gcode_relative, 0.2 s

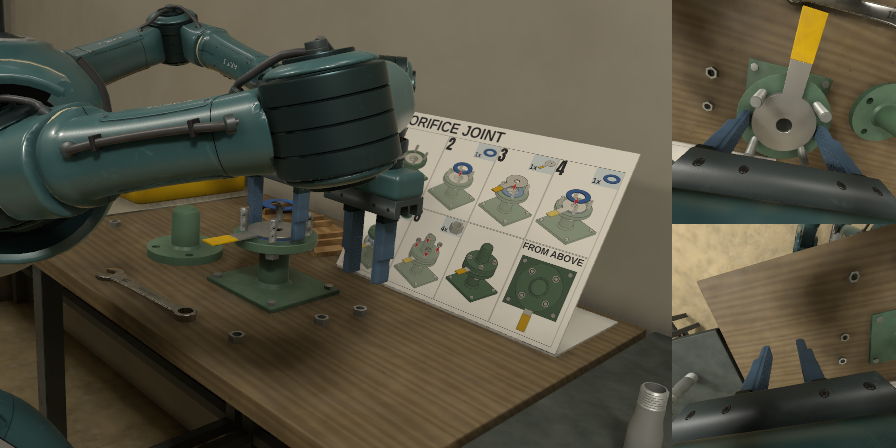R 416 -207 140, 0 0 -100, -34 94 -1, 34. L 412 90 105, 0 0 -100, -35 94 0, 91. Base. Camera 53 -894 412, 41 87 -28, 91 -40 8

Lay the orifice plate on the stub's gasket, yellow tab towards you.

T2 G91 G1 X0.0 Y0.0 Z0.0 A0.0 B0.0 C0.0 S97.2
